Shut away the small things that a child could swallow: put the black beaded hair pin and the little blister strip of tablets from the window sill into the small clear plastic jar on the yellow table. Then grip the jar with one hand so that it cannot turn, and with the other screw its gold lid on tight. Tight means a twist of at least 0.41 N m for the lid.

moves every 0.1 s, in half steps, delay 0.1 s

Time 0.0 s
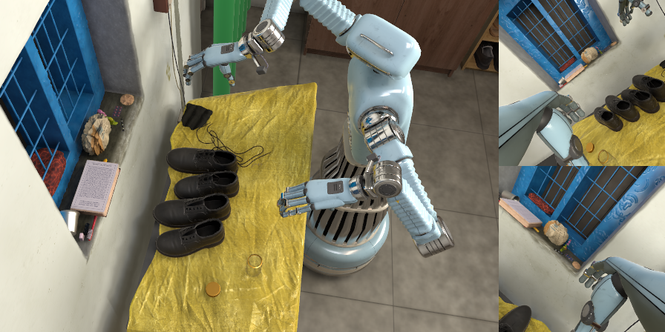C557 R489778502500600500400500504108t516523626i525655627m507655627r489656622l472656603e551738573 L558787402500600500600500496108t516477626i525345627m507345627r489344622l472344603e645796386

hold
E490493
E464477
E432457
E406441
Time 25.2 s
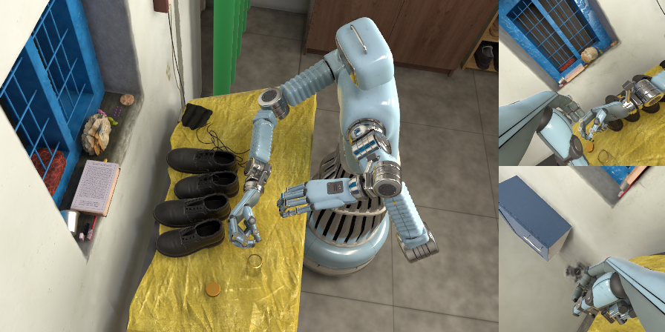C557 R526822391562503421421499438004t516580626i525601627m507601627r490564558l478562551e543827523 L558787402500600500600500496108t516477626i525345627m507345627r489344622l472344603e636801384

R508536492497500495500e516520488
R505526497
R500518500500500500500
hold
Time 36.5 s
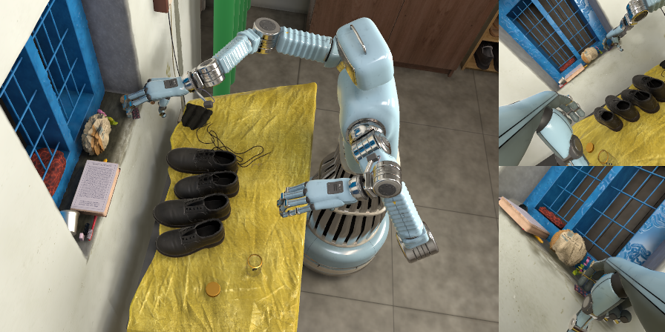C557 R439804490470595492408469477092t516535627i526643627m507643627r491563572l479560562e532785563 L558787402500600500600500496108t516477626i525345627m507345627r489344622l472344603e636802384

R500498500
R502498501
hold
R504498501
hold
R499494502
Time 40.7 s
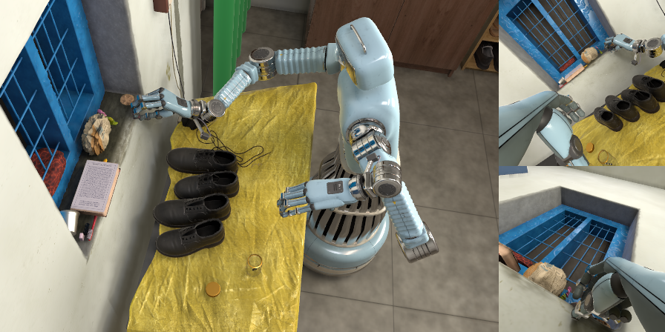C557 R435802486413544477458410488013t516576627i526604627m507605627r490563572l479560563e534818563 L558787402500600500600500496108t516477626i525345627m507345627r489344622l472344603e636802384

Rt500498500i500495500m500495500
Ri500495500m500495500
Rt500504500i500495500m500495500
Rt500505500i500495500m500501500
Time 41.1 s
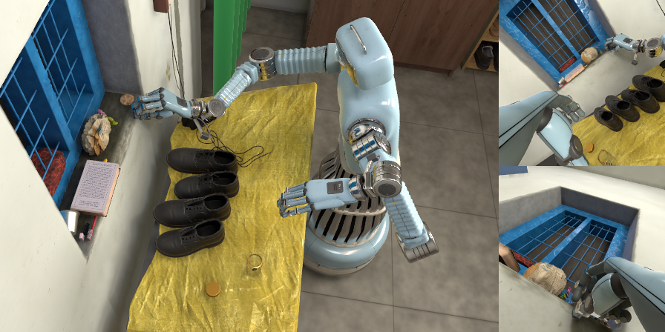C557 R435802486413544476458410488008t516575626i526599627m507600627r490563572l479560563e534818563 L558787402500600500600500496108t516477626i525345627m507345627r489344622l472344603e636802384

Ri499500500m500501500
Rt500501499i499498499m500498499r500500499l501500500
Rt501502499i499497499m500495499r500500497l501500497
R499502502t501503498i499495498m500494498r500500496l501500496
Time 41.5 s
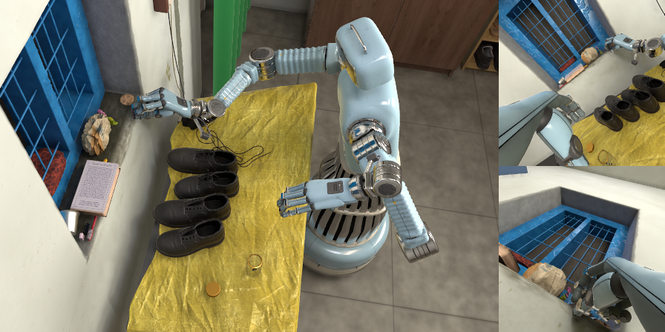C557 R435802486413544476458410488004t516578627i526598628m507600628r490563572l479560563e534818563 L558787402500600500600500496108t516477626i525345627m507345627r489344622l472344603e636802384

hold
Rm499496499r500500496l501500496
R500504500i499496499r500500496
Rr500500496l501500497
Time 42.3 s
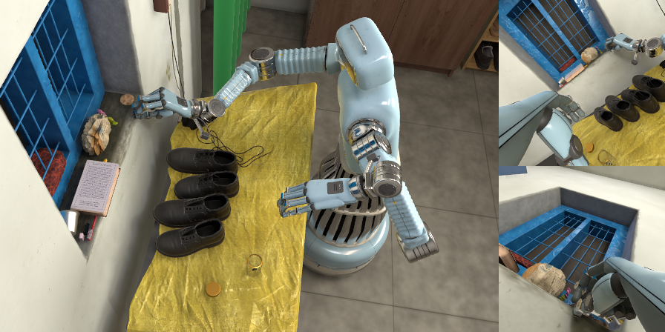C557 R435802486413543476458410489003t516578626i525597627m506598627r491562563l479561555e534818563 L558787402500600500600500496108t516477626i525345627m507345627r489344622l472344603e636802384

Rr499501497l500501497
hold
hold
R500502500r500502498l501501499
R500498500
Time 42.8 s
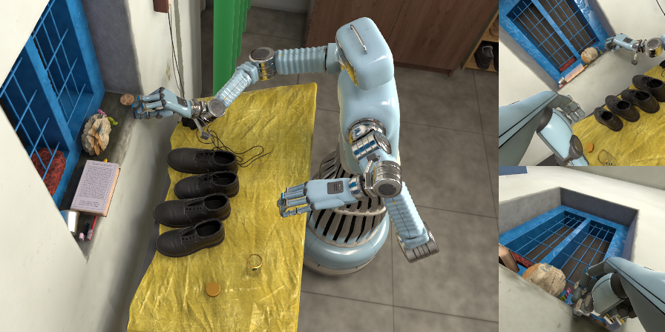C557 R435802486413543476458410489003t516578626i525597627m506598627r490562559l478562551e534818563 L558787402500600500600500496108t516477626i525345627m507345627r489344622l472344603e636802384

R500494500
R500488500
R498480501
R493474502t500503499
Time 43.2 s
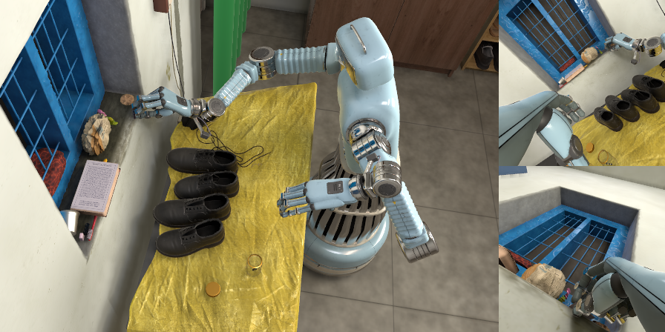C557 R435801486413544477458410488001t516578626i525596627m506596627r491564558l478563551e534817564 L558787402500600500600500496108t516477626i525345627m507345627r489344622l472344603e636802384

R491474504
R493478502
R496486501
hold
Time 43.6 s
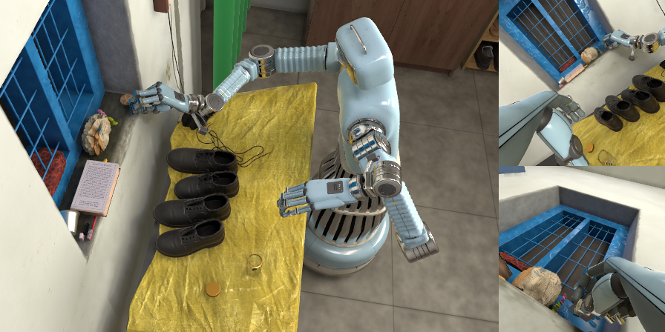C557 R433796487413544476458410488001t516579626i525595627m506596627r491564558l478563551e533814563 L558787402500600500600500496108t516477626i525345627m507345627r489344622l472344603e636802384

hold
hold
R510498501
R521498498
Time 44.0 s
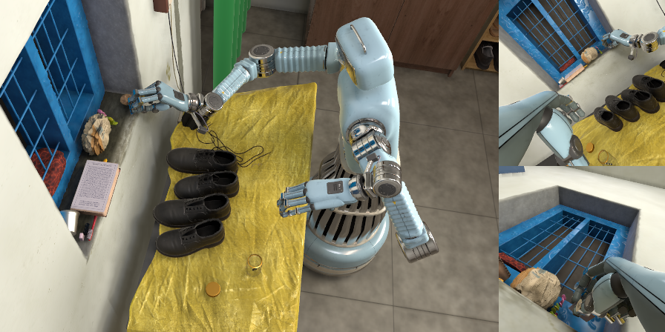C557 R433795486413544476458410488001t516579626i525595627m506596627r491564558l478563551e533814563 L558787402500600500600500496108t516477626i525345627m507345627r489344622l472344603e636802384

R535498493499498498500e503498518
R547498486497496497500e503500519
R559498475494494492500e502504515
R564504466491490487500e502508507
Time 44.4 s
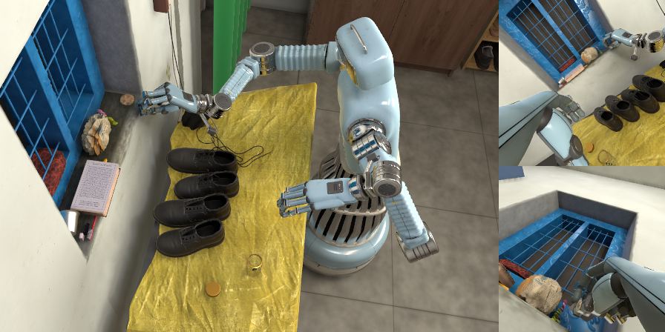C557 R442795484415545474456411489001t516579626i525595627m506596627r491564558l478563551e533814566 L558787402500600500600500496108t516477626i525345627m507345627r489344622l472344603e636802384

R562506457486486484500e503508497
R558510450483484479500e501510488
R553514444482482476500e499512481
R550514441482482476500e498512477
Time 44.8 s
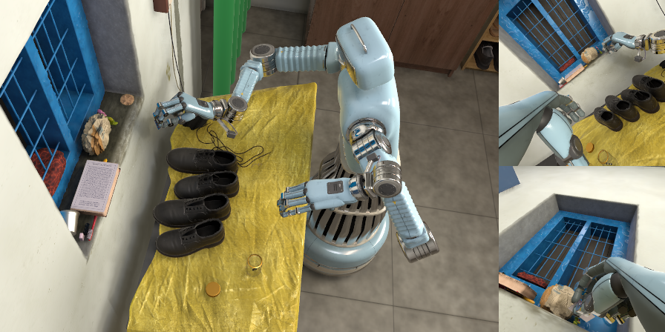C557 R455797473425553460445417493001t516579626i525595627m506596627r491564558l478563551e534816566 L558787402500600500600500496108t516477626i525345627m507345627r489344622l472344603e636801384

R550514441482482476500e501512475
R550514441480482476500e501514473
R549514443480482476500e502514471
R549518443480480476500e504516472
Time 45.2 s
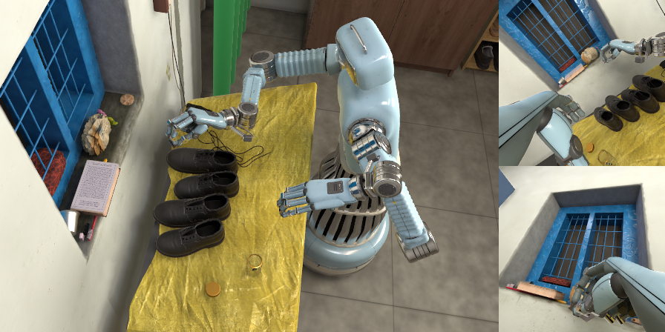C557 R467801460442558443431428497001t516579626i525595627m506596627r491564558l478563551e534819561 L558787402500600500600500496108t516477626i525345627m507345627r489344622l472344603e636802384

R550516441480480476500
R550516441482482476500
R547516443482482476500
R547518443480480476500
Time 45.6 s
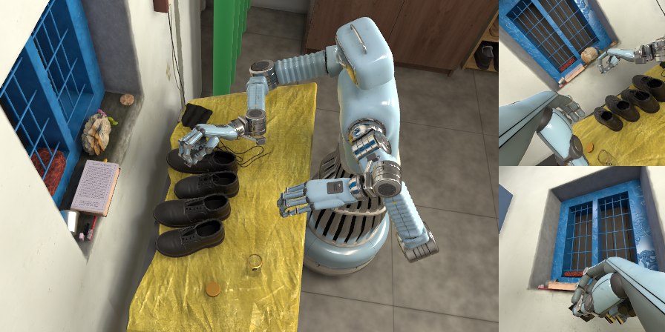C557 R478804446462557428419441496001t516579626i525595627m506596627r491564558l478563551e535823554 L558787402500600500600500496108t516477626i525345627m507345627r489344622l472344603e636801384

R549518443480480476500e509520467
R550518441482482476500e510516465
R548520441482482476500e512520464
R548520441480482476500e517524463
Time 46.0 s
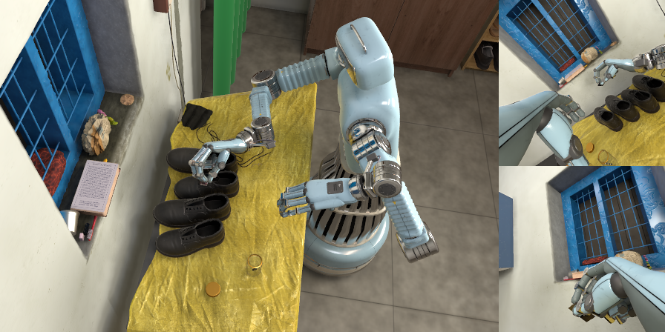C557 R490808432483551416411456491001t516579626i525595627m506596627r491564558l478563551e537828546 L558787402500600500600500496108t516477626i525345627m507345627r489344622l472344603e636802384

R550518441480480476500
R550518441482480476500
R550520441482482476500
R548520439480482476500
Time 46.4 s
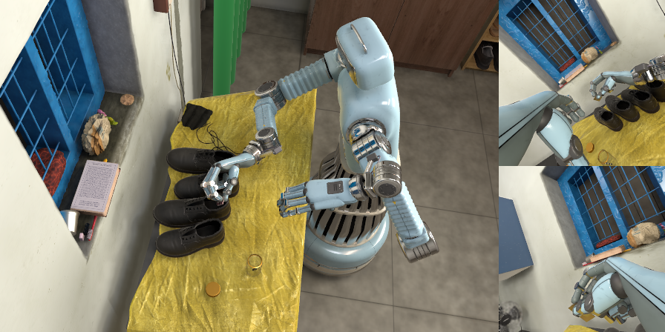C557 R501812419504539408406471483001t516579626i525595627m506596627r491564558l478563551e541833538 L558787402500600500600500496108t516477626i525345627m507345627r489344622l472344603e636801384

R548520439480482476500e521516462
R550520441480482476500e511500470
R550520441482482476500e506492471
R550522439482482476500e509492467
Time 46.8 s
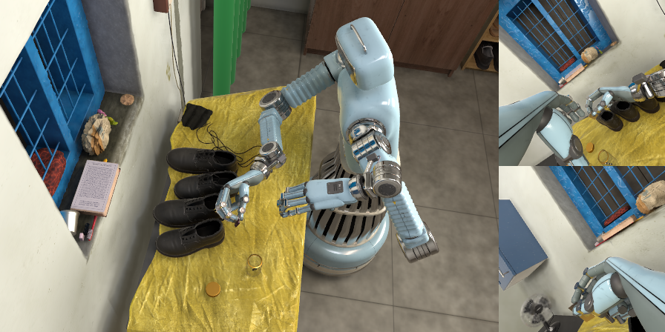C557 R513816405523522405405486474001t516579626i525595627m506596627r491564558l478563551e546837530 L558787402500600500600500496108t516477626i525345627m507345627r489344622l472344603e636802384

R545524442482482476500e511496468
R541528449485484479500e514500471
R532536461488488484500e517506476
R525538472491492489500e520512481
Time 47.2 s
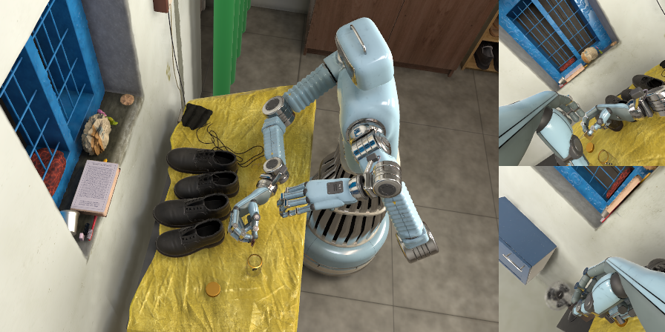C557 R522820394536507407407496464001t516579626i525595627m506596627r491564558l478563551e549836522 L558787402500600500600500496108t516477626i525345627m507345627r489344622l472344603e636802384

R515540485496496493500e515512490
R506534493499498498500e507508496
R502526499e502506501
R500516500e499502502
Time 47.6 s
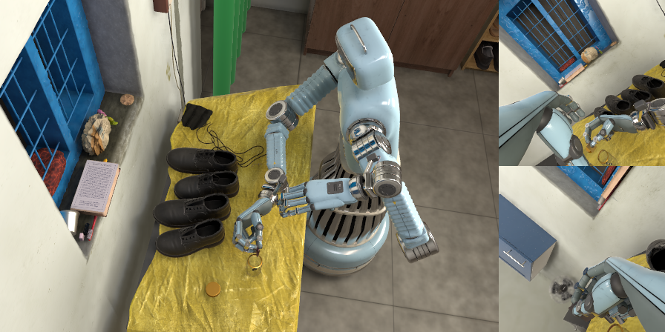C557 R526829390540500408408500460001t516579626i525595627m506596627r491564558l478563551e552839519 L558787402500600500600500496108t516477626i525345627m507345627r489344622l472344603e636802384

R501506502
hold
hold
hold
R500506500
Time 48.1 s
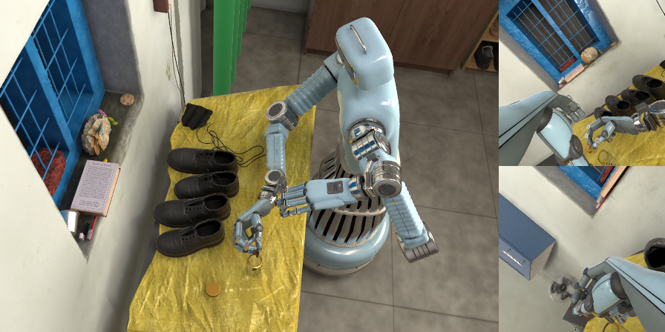C557 R526830390540500408408500460001t516579626i525595627m506596627r491564558l478563551e552839520 L558787402500600500600500496108t516477626i525345627m507345627r489344622l472344603e636802384

R500516500e504504499
R502524501e504504499
R502528501e504504499
R502528501e506508500
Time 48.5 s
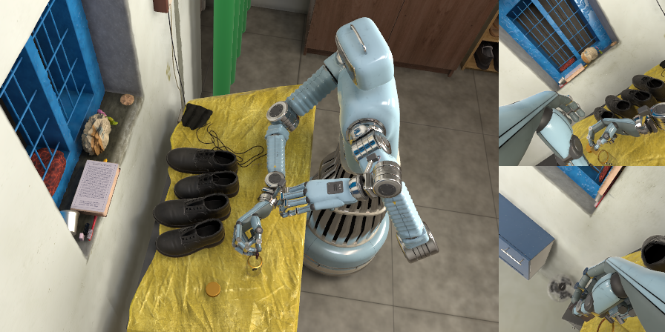C557 R526834390540500408408500460001t516579626i525595627m506596627r491564558l478563551e553840520 L558787402500600500600500496108t516477626i525345627m507345627r489344622l472344603e636802384

R500524500e507510498
R500522500e509512498
R500520500t500502499i500498499e511512499
R499514502t500501500i500499500m500499500e511510499
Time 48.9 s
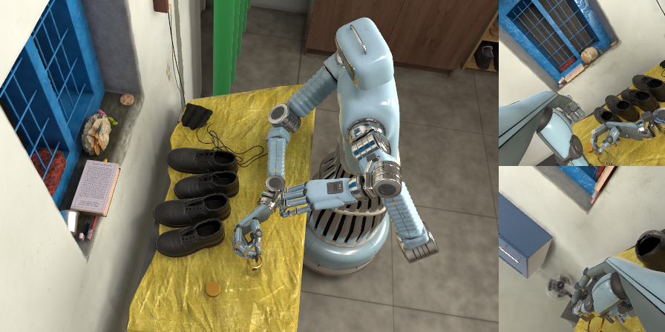C557 R526840389540500408408500460001t516579626i525595627m506596627r491564558l478563551e555842519 L558787402500600500600500496108t516477626i525345627m507345627r489344622l472344603e636802384

R499508502t500499501i500501500m500501500
Rt499493501i500504500m500503500
Rt500492501i500505500m500505500
Rt500497499
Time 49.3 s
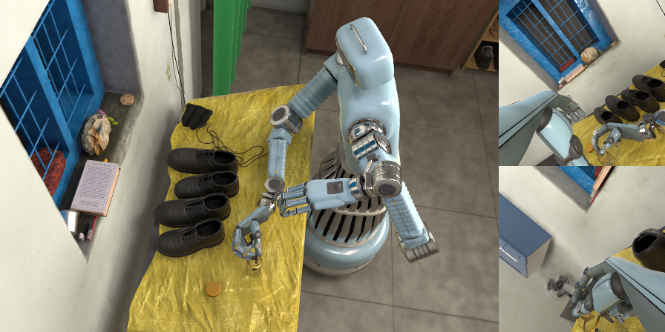C557 R526842390540500408408500460006t515575627i525597627m506598627r491564558l478563551e556844519 L558787402500600500600500496108t516477626i525345627m507345627r489344622l472344603e636802384

Rt501499500i500508500m500508500r500501504l501498504
Rt501502501r500499505l500499504
Rt501499500i500506500r500499510l500499506
Rr499500506l501500503
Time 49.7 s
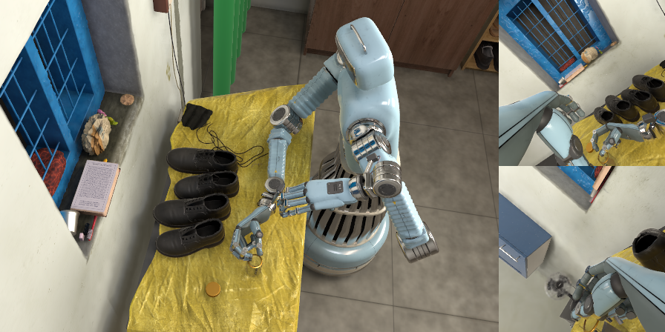C557 R526841390540500408408500460017t516573627i525606627m506606627r491563562l478562555e556844519 L558787402500600500600500496108t516477626i525345627m507345627r489344622l472344603e636802384

Rt500498499r500501505l502498505
Rr500500503l502499504
Rr500500503l501499504 Lr500502501
Rr500500503 Lr499521504l501509507
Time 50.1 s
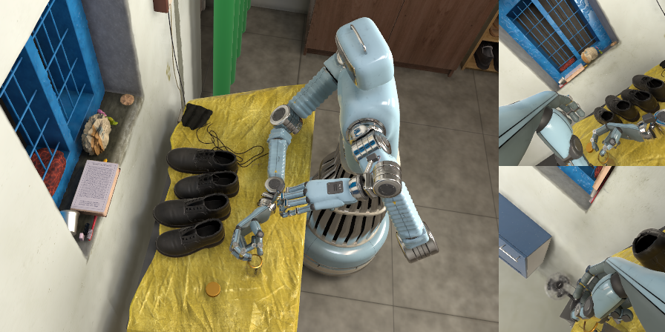C557 R526841390540500408408500460019t516571626i525607627m506607627r491563568l480560560e556844519 L558787402500600500600500496108t516477626i525345627m507345627r489344622l472344603e636802384

Rl500501502 Li501500500r500568492l504547516
R502500501 Lr501582466l508583497
Lr501565449l507581461
Lr501527460l503547447
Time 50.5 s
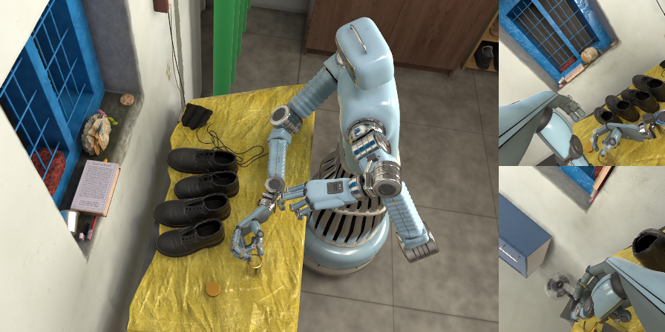C557 R526842390540500408408500460020t516571626i525607627m506607627r491563571l479561562e556844519 L558787402500600500600500496108t516477626i526345627m507345627r488421605l477411614e636802384

Lr501509479
Lr501503494l500502484
Lr501502496
R499498502t500499502i500506500m500506500 L500500500t500495501i500507500m500507500l502500497
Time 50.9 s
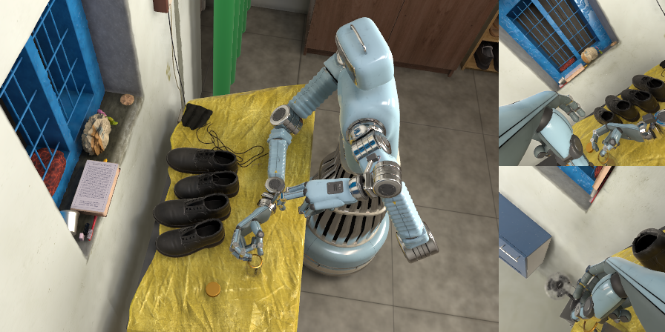C557 R526842389540500408408500460020t516571626i525607627m506607627r491563571l479561563e556844519 L558787402500600500600500496108t516477627i526345627m507345627r490437573l478439565e636802384

R499496504t500485502i500518500m500518500 L494504498t500488500i500512500m500512500
R498494508t500475501i500526500m500525500 L487512494500502500500t500489500i500512500m500512500
R497490512502500501500t500478500m500521500 L477522487t500492499i500512500m500512500
R494488515504498501500t500486500 L466534482500502500500t500490500i500512500m500512500
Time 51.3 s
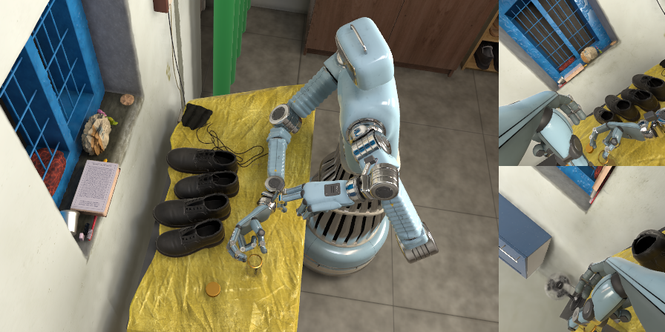C557 R526841391540500408408500460057t516554629i526628628m506627628r491563571l479561563e556844520 L556789401500600500600500495093t516466627i526357627m506357627r491437572l479439563e636802384

R495488517507498504500t500493499 L453544476500504500500t500492501i500510500m500510500
R495490519511498505500t500499498 L442554471499506502500i500505500m500505500
R495494519515498506500 L436560468499506502500t500494499i500502500m500503500
R495496519516498509500 L434562467499504502500t500496500
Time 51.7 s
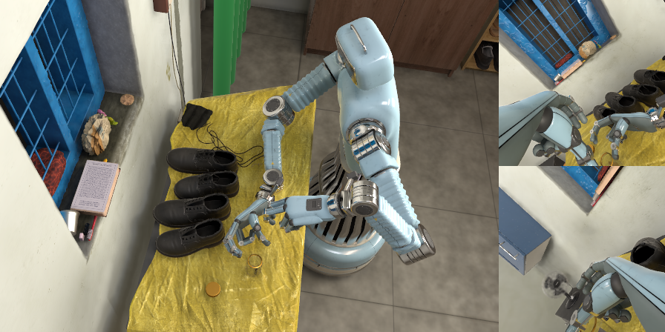C557 R524839394541508409409500459074t516543628i525634627m506634627r491563571l479561563e549838524 L545800396501600501600499492074t516459628i526368627m506368627r491437572l479439563e635805384

R497496520516498509500 L434560467499504502500t500496500
R497498518516498509500e472460517 L434562467498504501500t500499500i500501500l501500499
R495504517517498507500e479466515 L433562466498506501500t500497500i500504500m500503500r500500497l501500497
R495508517517498507500e484470514 L433562466499506502500t500499500i500502500m500501500r500500499l501500499
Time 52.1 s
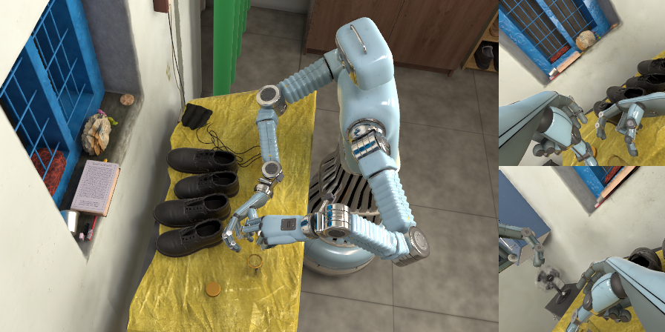C557 R523840398541521411409500458073t516544628i525634627m506634627r491563571l479561563e542829528 L531814388501600500599499488070t516455628i526369627m506369627r491437572l479439563e631807383

R496512515516498509500e487476511 L435562465499504502500t500496500i500503500m500503500r500500497l501500498
R496516513515498506500t500499500e489482509 L435562465499504504500t500499500i500498500m500498500r500500502l501500501
R495516511511498505500e494490507 L433562466499504504500
R495514509509498505500e496496507 L433560466499504502500t500501500
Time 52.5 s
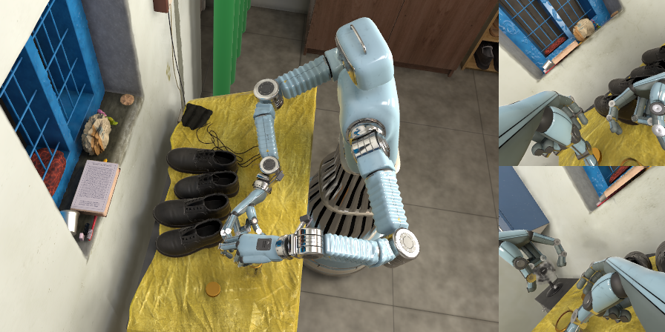C557 R522843401540532414409500458073t516544628i525634627m506634627r491563571l479561563e539823531 L518826382501600501599500484064t516452628i526371627m506371627r491437570l480439561e623806382

R498510508e499502504 L436558468498504501500
R499504504504498501500e501504502 L440554469498504501500
Re502502501 L449546473499504502500
R502500501500500500500 L460536478
